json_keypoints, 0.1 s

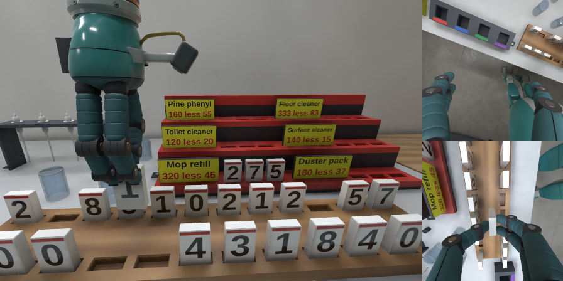R 413 -14 119, -3 1 -100, -95 30 3, 7, tips 0 -12 145, 12 12 146, -12 11 147. L 361 320 295, 0 0 -100, 0 -100 0, 126, tips 0 75 145, 12 -74 147, -12 -74 147. Base. Head -21 18. Camera 195 -33 215, 89 -34 -31, -36 -93 0
{"right": {"points": [416.4, -15.3, 239.2, 425.8, -17.9, 118.8, 400.0, -9.9, 119.7], "thumb": [0.0, -12.4, 145.1], "index": [11.5, 12.0, 146.3], "middle": [-11.5, 11.4, 146.8]}, "left": {"points": [360.4, 320.3, 415.1, 361.1, 247.4, 294.9, 361.0, 393.5, 295.2], "thumb": [0.0, 75.1, 145.4], "index": [11.5, -74.1, 146.5], "middle": [-11.5, -74.1, 146.5]}, "base": [0.0, 0.0, 0.000], "head": [-0.367, 0.314]}

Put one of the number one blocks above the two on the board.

{"right": {"points": [453.9, -64.5, 255.2, 459.6, -66.3, 134.9, 440.5, -60.3, 135.6], "thumb": [0.0, 0.0, 139.8], "index": [11.5, 2.6, 142.9], "middle": [-11.5, 1.3, 143.0]}, "left": {"points": [360.7, 319.8, 415.1, 361.2, 247.0, 294.9, 361.2, 393.1, 295.3]}, "base": [-0.1, 0.0, 0.000]}
